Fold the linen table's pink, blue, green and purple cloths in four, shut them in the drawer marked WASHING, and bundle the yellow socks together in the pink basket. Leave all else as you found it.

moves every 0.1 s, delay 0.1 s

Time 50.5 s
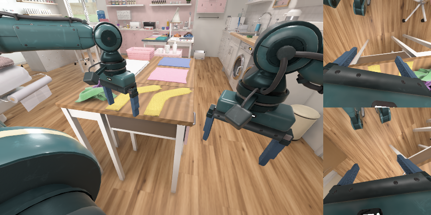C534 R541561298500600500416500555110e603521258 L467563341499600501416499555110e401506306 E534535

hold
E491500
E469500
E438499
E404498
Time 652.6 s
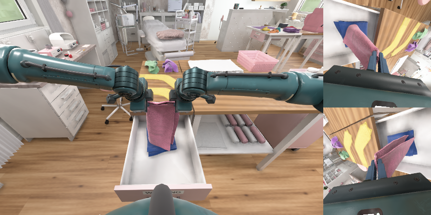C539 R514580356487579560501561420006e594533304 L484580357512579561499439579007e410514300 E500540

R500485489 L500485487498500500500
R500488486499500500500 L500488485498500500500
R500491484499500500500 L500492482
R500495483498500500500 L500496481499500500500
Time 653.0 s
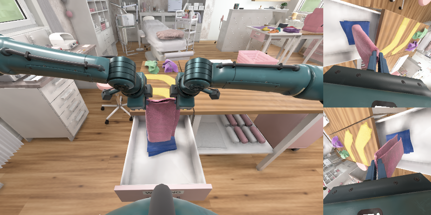C539 R514574351487580559501559420006e595530303 L484574351512580558499441581007e408510297 E500540

R500498482 L499498480
R500499481 L500498480498500500500
R499499481499500500500 L500498480
R499499481 L500499480
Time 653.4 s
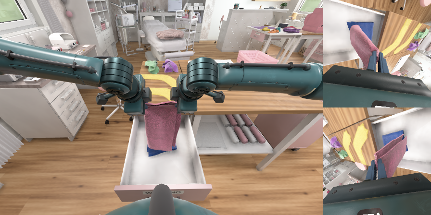C539 R515573343487581558501558419006e596529303 L484573342512581557499443582007e407509296 E500540

R499499481499500500500 L499500480499500500500e498494496
R500499480 L499500480
R500499480499500500500 L500500479
R500500480e501494499 L500499480499500500500
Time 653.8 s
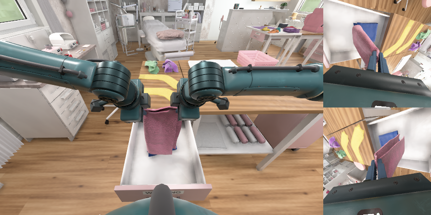C539 R514573335487581557501557418006e597529302 L484573334512582556499443582007e406507294 E500540

R499500481499500500500 L500500480
R499503481 L500503480
R500506482 L500506482
R500506486 L500506487499500501500
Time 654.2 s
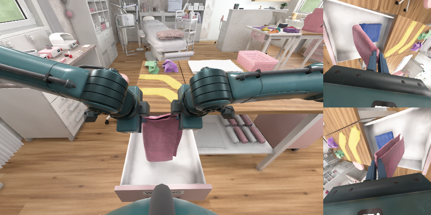C539 R515574326487582556501557418006e597528303 L484574325512582556499444583007e406507294 E500540

R500505491499500500500 L500505490
R500503495
L500501498
hold
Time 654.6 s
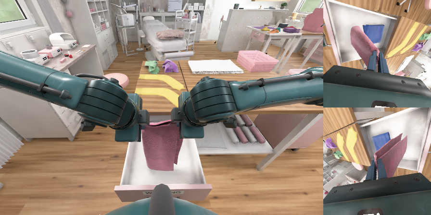C539 R515575323488582555501556417006e596528303 L484575322512583555499444583007e407507294 E500540

hold
hold
hold
hold
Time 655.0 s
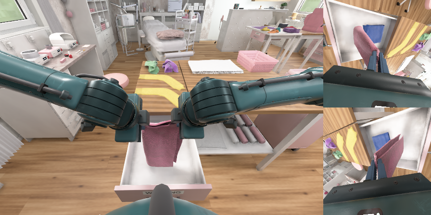C539 R515575323488582555501556417006e596528303 L484575322512583555499445583007e407507295 E500540

hold
hold
hold
hold
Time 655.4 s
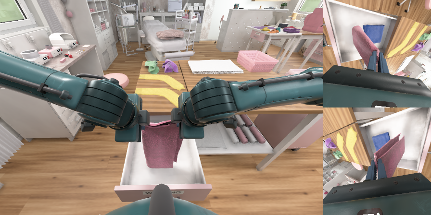C539 R515575323488582555501556417006e596528303 L484575322512583555499445583007e407507295 E500540

hold
hold
hold
hold
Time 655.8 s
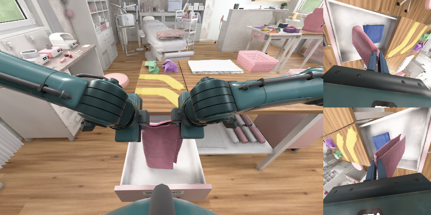C539 R515575323488582555501556417006e596528303 L484575322512583555499445583007e407507295 E500540

hold
hold
hold
hold
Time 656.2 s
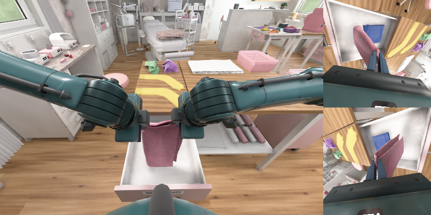C539 R515575323488582555501556417006e596528303 L484575322512583555499445583007e407507295 E500540

hold
hold
hold
hold
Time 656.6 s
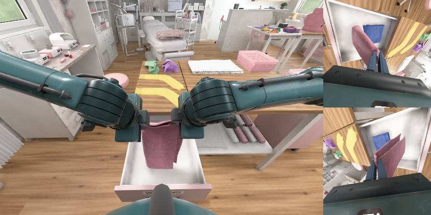C539 R515575323488582555501556417006e596528303 L484575322512583555499445583007e407507295 E500540

hold
R500520546 L502519546500500499500e502516509
R501540592 L503539592e509532519
R504560606 L501560606e517542525
